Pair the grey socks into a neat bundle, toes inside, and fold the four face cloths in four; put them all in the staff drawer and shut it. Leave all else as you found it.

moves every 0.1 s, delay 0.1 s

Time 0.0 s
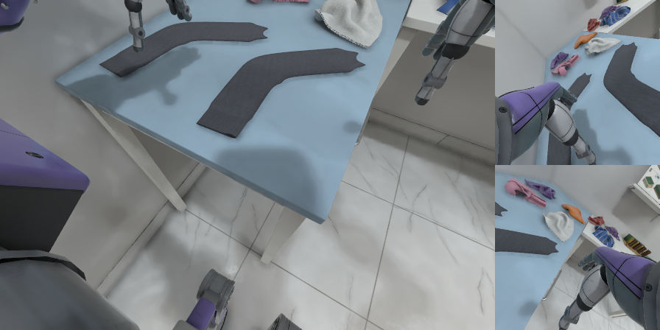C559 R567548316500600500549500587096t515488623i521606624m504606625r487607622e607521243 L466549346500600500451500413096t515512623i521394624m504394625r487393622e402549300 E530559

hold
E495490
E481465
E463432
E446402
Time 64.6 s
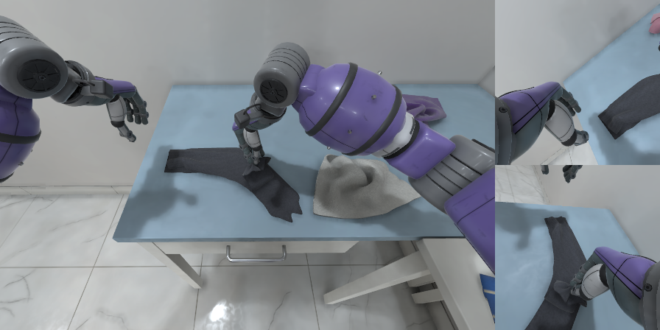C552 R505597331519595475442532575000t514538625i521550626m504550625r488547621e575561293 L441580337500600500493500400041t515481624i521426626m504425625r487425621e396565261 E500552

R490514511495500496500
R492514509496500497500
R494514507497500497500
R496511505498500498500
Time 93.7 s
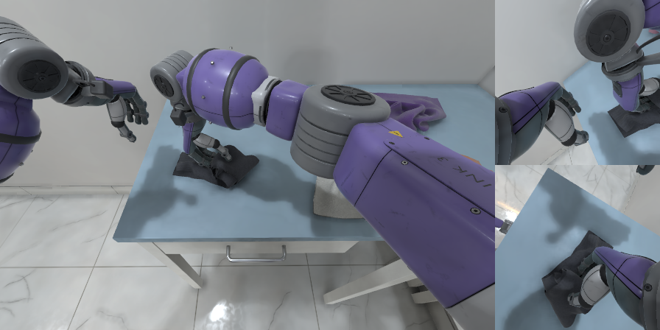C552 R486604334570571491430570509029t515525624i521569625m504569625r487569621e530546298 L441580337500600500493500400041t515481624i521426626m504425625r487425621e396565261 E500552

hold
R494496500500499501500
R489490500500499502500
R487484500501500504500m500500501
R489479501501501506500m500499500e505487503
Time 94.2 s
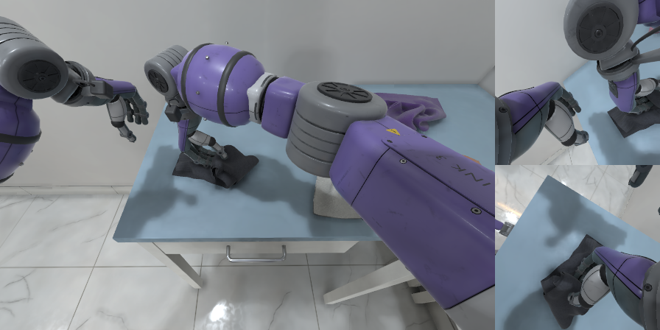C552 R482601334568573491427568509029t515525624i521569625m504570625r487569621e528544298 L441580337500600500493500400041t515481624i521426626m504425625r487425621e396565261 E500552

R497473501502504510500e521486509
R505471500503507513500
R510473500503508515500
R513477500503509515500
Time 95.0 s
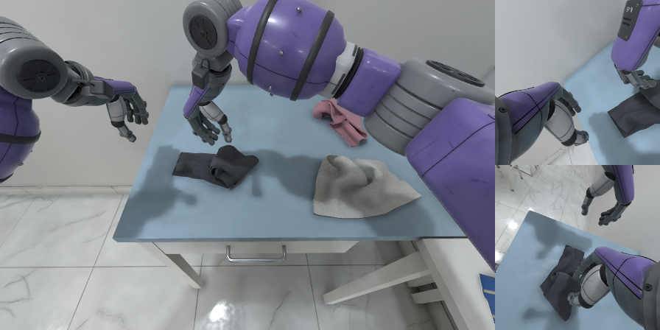C552 R489583333535593488415537538028t515525624i521569625m504569625r487569621e560542302 L441580337500600500492500400041t515481624i521426626m504425625r487425621e396565261 E500552

R530491496506514509500e546502491
R533492496505514508500
R536493495505514508500
R540494495505515509500
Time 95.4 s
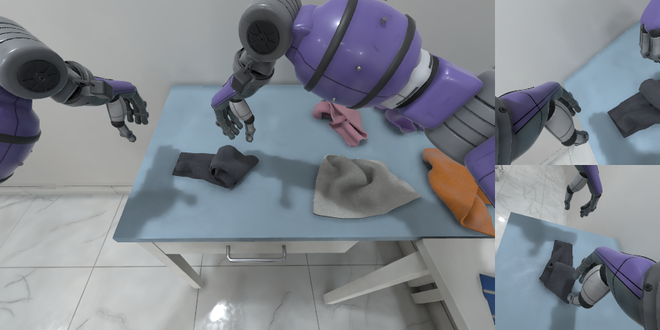C552 R502579332520597491422522558028t515525624i521569625m504569625r487569621e580544297 L441580337500600500492500400041t515481624i521426626m504425625r487425621e396565261 E500552

R544495494506515509500
R545496494505514508500
R545497494505513507500
R540498494504511506500
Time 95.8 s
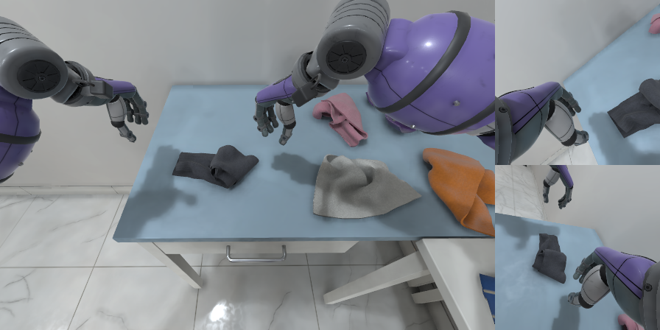C552 R521577330506600497434506575028t515525624i521569625m504569625r487569621e601546284 L441580337500600500492500400041t515481624i521426626m504425625r487425621e396565261 E500552

R532500495503508505500
R522500497502505503500
R511500499501503501500
hold
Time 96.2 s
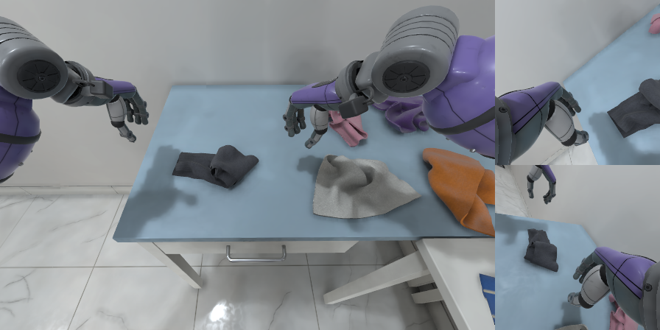C552 R531577328501600500441500581028t515525624i521569625m504569625r487569621e610546274 L441580337500600500493500400041t515481624i521426626m504425625r487425621e396565261 E500552

hold
hold
L501500500500502500500
L503500500500505500500
L504500500501509500500
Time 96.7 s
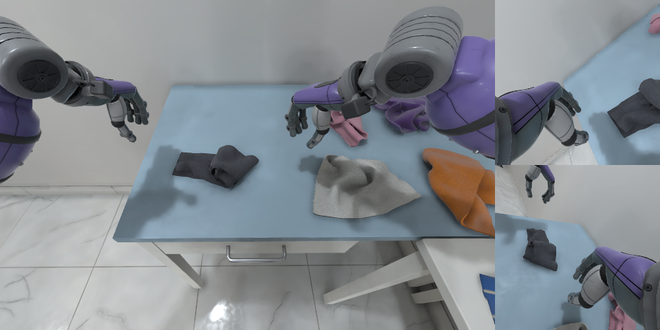C552 R531577328501600500441500581028t515525624i521569625m504569625r487569621e610546275 L441580337500600500490500400041t515481624i521426626m504425625r487425621e396565261 E500552

L505501500501512499500
L506502499501515499500
L507502499501516499500
L507503499501517499500
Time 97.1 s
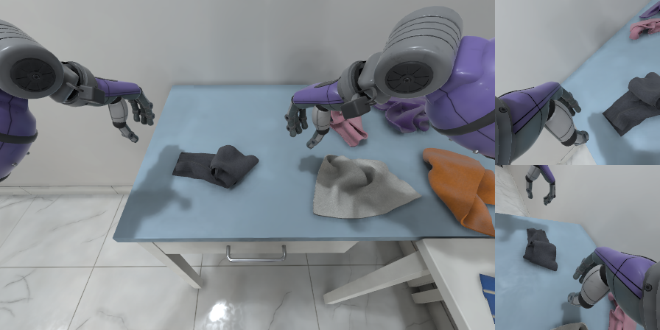C552 R531577328501600500441500581028t515525624i521569625m504569625r487569621e610546275 L444580337501600501471501404041t515481624i521426626m504425625r487425621e395565260 E500552

L507504500501517499500
L507504500501517499500
L507505500501517499500
L507506500501517499500
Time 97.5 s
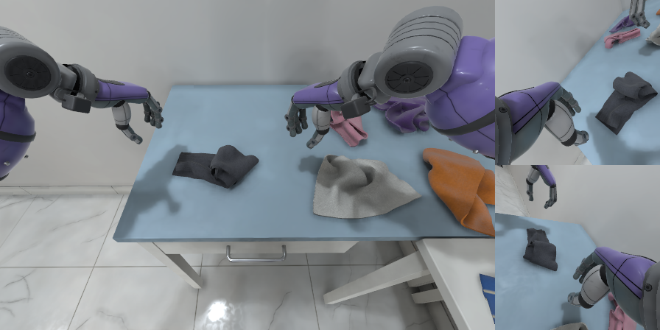C552 R531577328501600500441500581028t515525624i521569625m504569625r487569621e610546275 L447582337502600502448503415041t515481624i521426626m504425625r487425621e396566260 E500552

L506506500501516499500
L506506499501516499500
L506507499501517499500
L506508500501517499500
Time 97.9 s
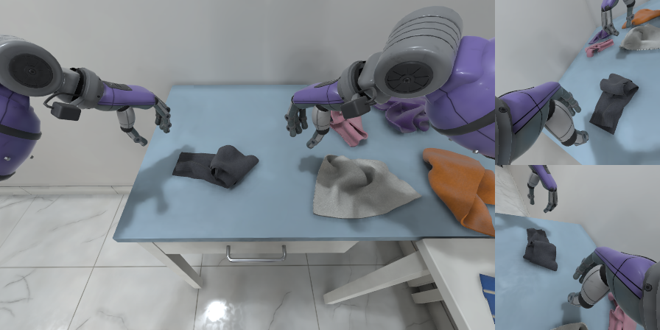C552 R531577328501600500441500581028t515525624i521569625m504569625r487569621e610546275 L450585337504600503428505430041t515481624i521426626m504425625r487425621e397567261 E500552

L506509500501517499500
L506509500501517499500
L506509500501517499500
L505509500501517499500
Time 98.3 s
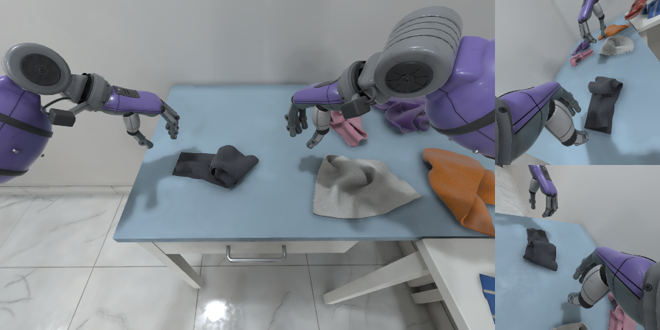C552 R531577328501600500441500581028t515525624i521569625m504569625r487569621e610546275 L453589337507600503413507451041t515481624i521426626m504425625r487425621e400568264 E500552

L505510500501517499500
L506511500500517499500
L505513500500517499500
L505515500500517500500
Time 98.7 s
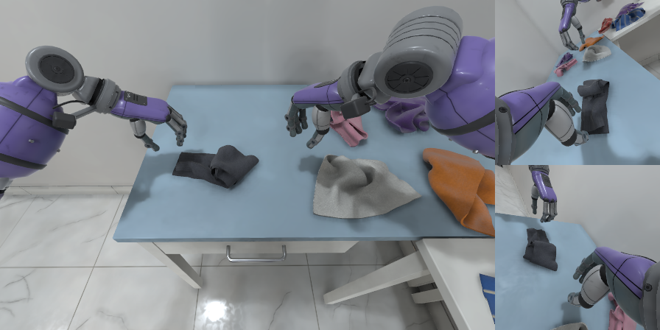C552 R531577328501600500441500581028t515525624i521569625m504569625r487569621e610546275 L455593337509600502403509475041t515481624i521426626m504425625r487425621e404569268 E500552

L505518500500517500500
L504519501500515499500
L503518500500513499500
L502513500500510500500
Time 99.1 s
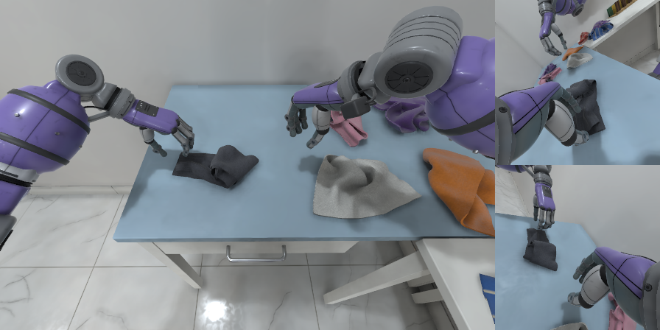C552 R531577328501600500441500581028t515525624i521569625m504569625r487569621e610546275 L457601337511599500401511499041t515481624i521426626m504425625r487425621e409571272 E500552

L502509500500507500500
L501505500
hold
hold
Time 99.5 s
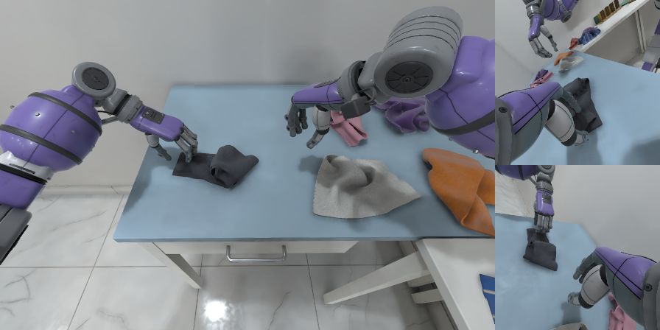C552 R531577328501600500441500581028t515525624i521569625m504569625r487569621e610546275 L458604337511599499401511507041t515481624i521426626m504425625r487425621e411571273 E500552

hold
hold
L500502500
L500505500
L500506500
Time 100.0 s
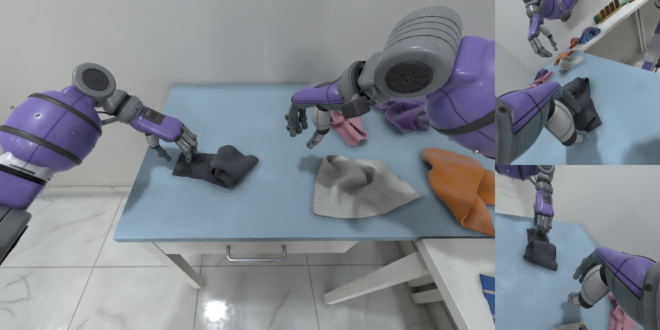C552 R531577328501600500441500581028t515525624i521569625m504569625r487569621e610546275 L458605337511599499401511507041t515481624i521426626m504425625r487425621e411571273 E500552

L500506500
L500506500
L500506500
L500505501
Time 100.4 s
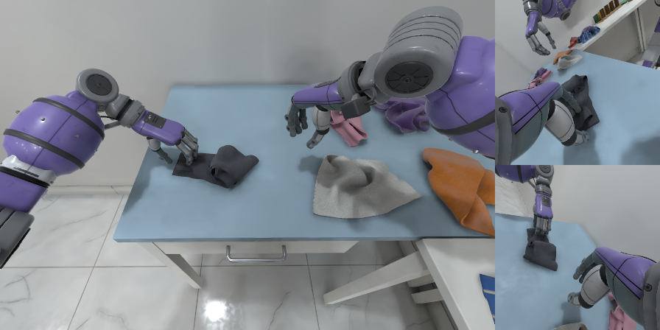C552 R531577328501600500441500581028t515525624i521569625m504569625r487569621e610546275 L458608337511599499401511507041t515481624i521426626m504425625r487425621e411572273 E500552

L500506501
L500506500
L500500500
hold
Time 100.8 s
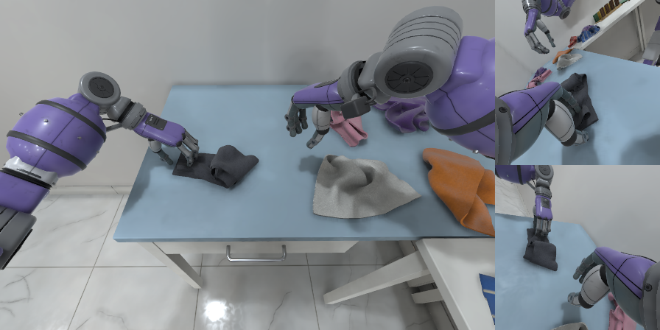C552 R531577328501600500441500581028t515525624i521569625m504569625r487569621e610546275 L457609337510599499401510507040t515481624i521426626m504425625r487425621e412572273 E500552

hold
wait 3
Lt500498500i500503500m500502500r500502500
Lt500495500i500506500m500505500r500505500
Lm500505500
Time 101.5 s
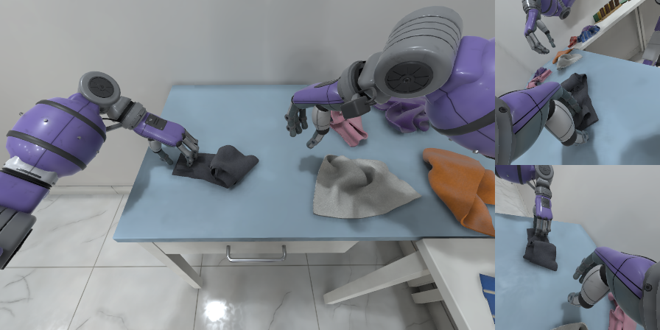C552 R531577328501600500441500581028t515525624i521569625m504569625r487569621e610546275 L458609337511599499401511507036t515479624i521428626m504427625r487427621e412572273 E500552

Lt500496500i500506500m500505500r500505500
Lt500496500i500506500m500505500r500505500
Lt500496500i500506500m500505500r500505500
Lt499496500i500507500m500505500r500505500
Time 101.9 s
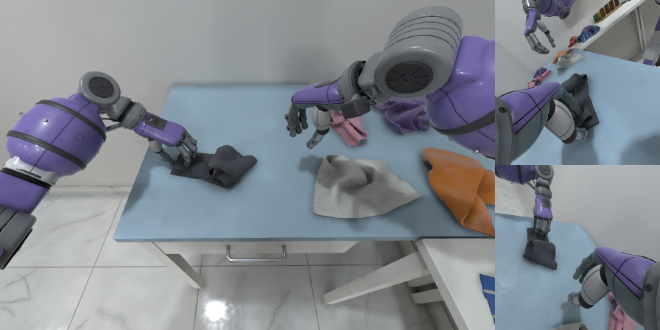C552 R531577328501600500441500581028t515525624i521569625m504569625r487569621e610546275 L458609337511599499401511507025t516474624i521435626m504434625r487434621e412572273 E500552

Lt499496500i500507500m500505500r500505500
L500501500t500496500i500507499m500505500r500505500
L500502500t500495500i500508499m500505500r500505500
L500503500t500495500i500507499m500505500r500505500
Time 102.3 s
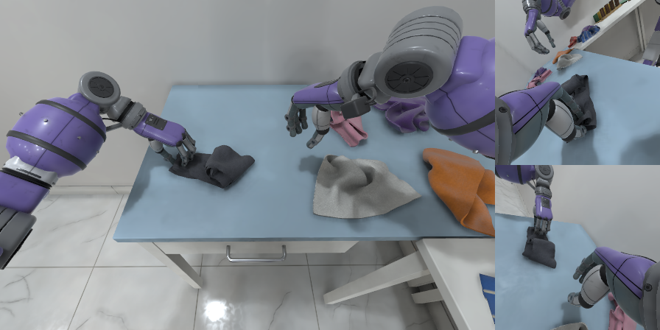C552 R531577328501600500441500581028t515525624i521569625m504569625r487569621e610546275 L458609337511599499401511507013t515470624i521443626m504440626r487440621e412573273 E500552

Lt500495500i500506500m500505500r500505500
L500503499t500495500i500506500m500505500r500505500
Lt500494500i500506499m500506500r500505500
L499504500t500494499i500506498m500506499r500505500
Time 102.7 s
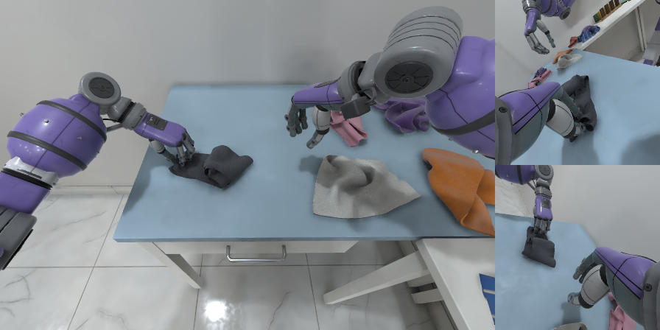C552 R531577328501600500441500581028t515525624i521569625m504569625r487569621e610546275 L458609337511599499401511507003t515465625i521448626m504446626r487446622e412573273 E500552

Lt500493499m500506499r500505500
Lt500496499i500502499m500506499r500505500
Lt500497499m500504499
Lt501486496i499508498m500503498
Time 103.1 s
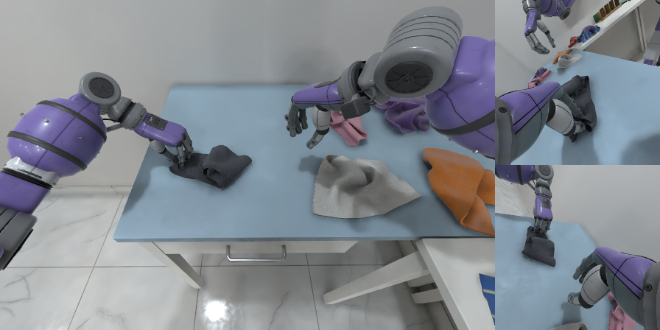C552 R531577328501600500441500581028t515525624i521569625m504569625r487569621e610546275 L458609337511599499401511507001t515465625i521449626m504449626r487452622e412573273 E500552

Lt503474490i498514494m500506496
L499503500t504465483i498520490m501509494
hold
L500503500m501509495
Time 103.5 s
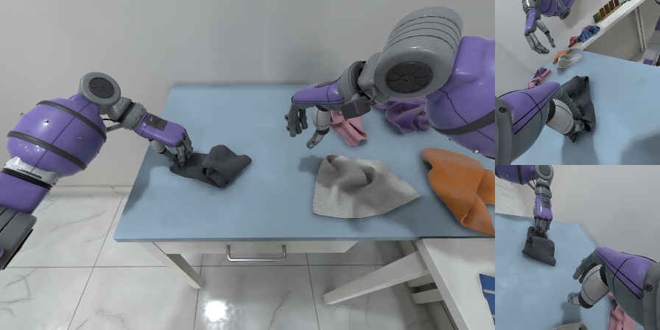C552 R531577328501600500441500581028t515525624i521569625m504569625r487569621e610546275 L458609337511599499401511507000t515461624i520449626m504450625r487453622e412573273 E500552

hold
L500504499
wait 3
L500503499
hold
hold
L500501499500500502500
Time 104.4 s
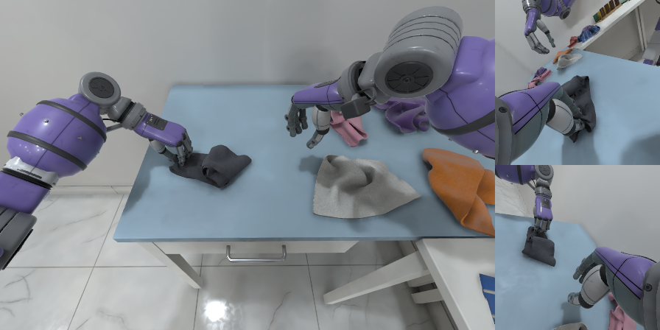C552 R531577328501600500441500581028t515525624i521569625m504569625r487569621e610546275 L458609337511599499401511507000t515461624i521448626m504451624r487453622e412573273 E500552

L501499499500500503500
L502495499500500504500
L503492499501500505500
L504489500501500506500
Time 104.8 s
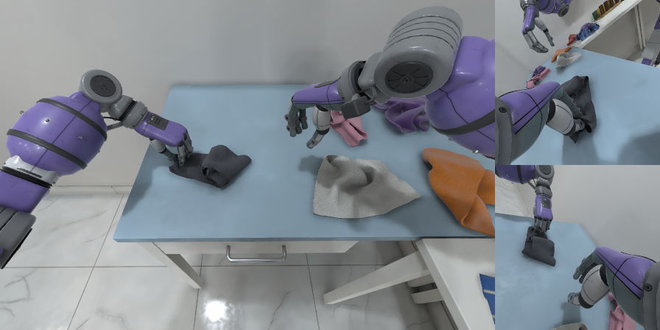C552 R531577328501600500441500581028t515525624i521569625m504569625r487569621e610546275 L458607337506600499400506507000t515461624i521448626m504451624r487453622e411572273 E500552

L505488500501500506500
L507488500500501507500
L508489499500501508500
L508490500501500508500
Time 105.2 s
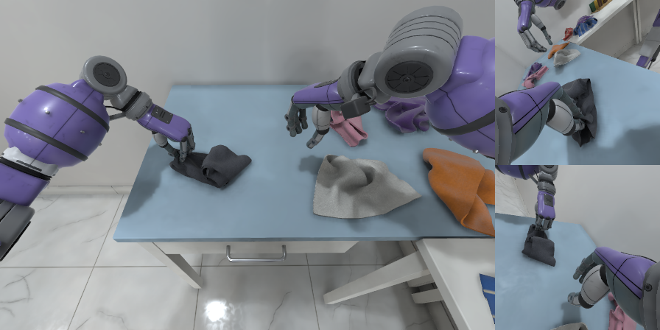C552 R531577328501600500441500581028t515525624i521569625m504569625r487569621e610546275 L460602337496600500400496508000t515461624i521448626m504451624r487453622e412569277 E500552

L508492500501500507500
L507494500500500505500
L504496500500500503500
L502498500
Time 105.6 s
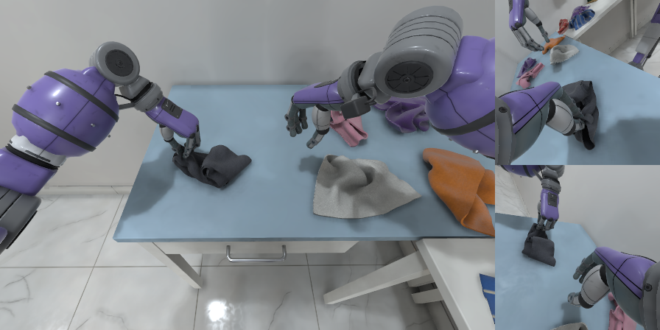C552 R531577328501600500441500581028t515525624i521569625m504569625r487569621e610546275 L463599337487599501401487508000t515461624i521448626m504451624r487453622e414567279 E500552

hold
hold
hold
L502498500500499501500
L504496500500499503500
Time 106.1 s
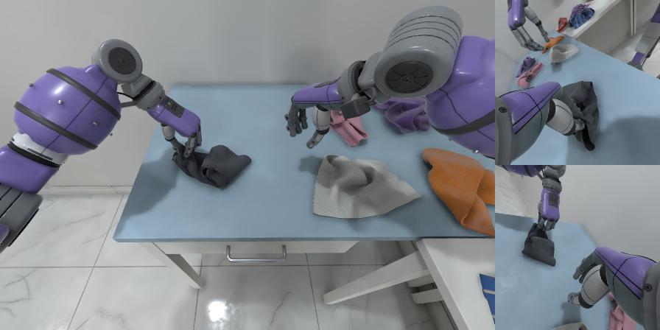C552 R531577328501600500441500581028t515525624i521569625m504569625r487569621e610546275 L463599337485599501401485507000t515461624i521448626m504451624r487453622e414567279 E500552

L506493500500499505500
L509492500501499506500
L511492500501499507500
L512492500500498508500
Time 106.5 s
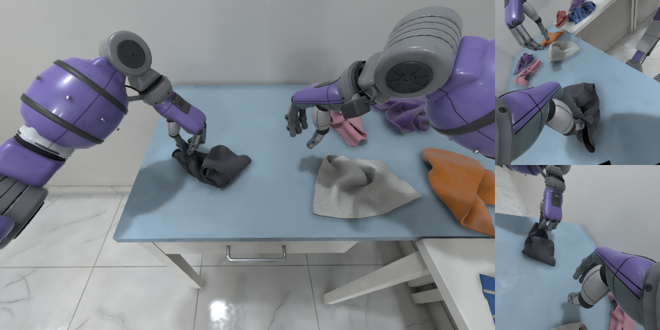C552 R531577328501600500441500581028t515525624i521569625m504569625r487569621e610546275 L467595337477597502403477505000t515460624i521448626m504451624r487453622e417565282 E500552

L514494500500498509500
L515498500500498509500
L516500500501498509500
L516500500501498509500
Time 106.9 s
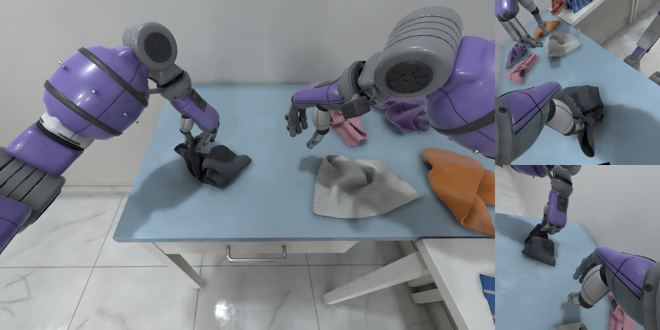C552 R531577328501600500441501581028t515525624i521569625m504569625r487569621e610546275 L472594337464593501407464502000t515460624i521448626m504451624r487453622e423563287 E500552

L516500501500498508500
L517501500500498508500e515490511
L517501500500498508500e514487511
L516501500500498508500e516489510
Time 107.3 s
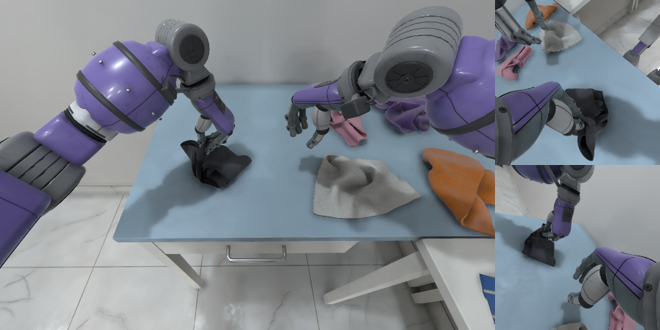C552 R531577328501600500441500581028t515525624i521569625m504569625r487569621e610546275 L479594337452588499412452500000t515460624i521448626m504451624r487453622e430559292 E500552

L515503500500499508500e517494508
L514505500501500507500
L513507500500500507500
L512508500500500506500
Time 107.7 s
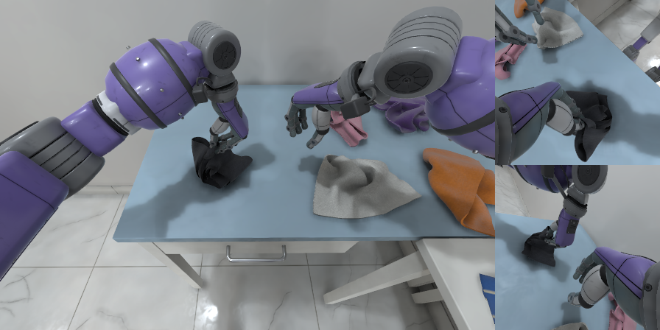C552 R531577328501600500441501581028t515525624i521569625m504569625r487569621e610546275 L485596337443582499418443499000t515460624i521448626m504451624r487453622e438557295 E500552

L512509500500500506500
L511508500501500505500
L508506500500500504500
L504505500e505496502
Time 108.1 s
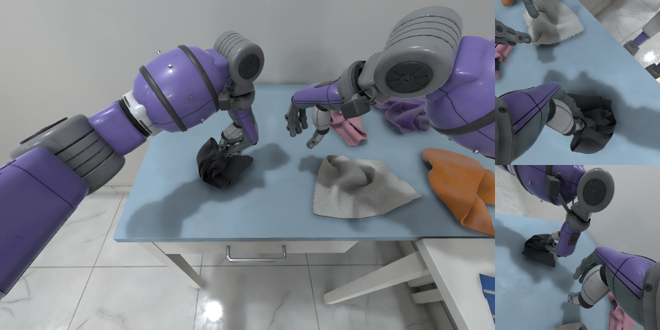C552 R531577328501600500441500581028t515525624i521569625m504569625r487569621e610546275 L489599337436577499423436499000t515460624i521448626m504451624r487453622e444557296 E500552

L502503500500501501500e501495502
hold
L500500500500500500500
L500500500
hold
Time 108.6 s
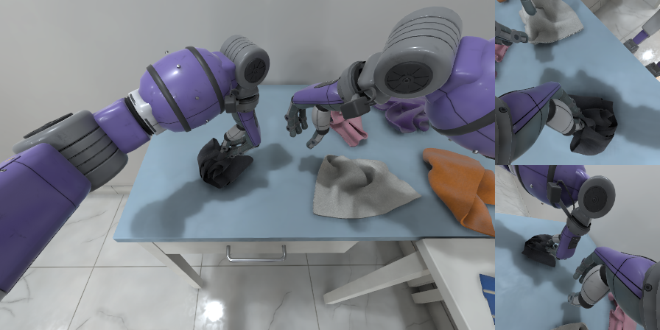C552 R531577328501600500441500581028t515525624i521569625m504569625r487569621e610546275 L489600337436576499424436499000t515460624i521448626m504451624r487453622e444556297 E500552

L502501499500501500500
L503501498500502501500e500496501
L505502497500503501500e501494502
L506503497500504501500e502495502
L507504496500505501500e503496502
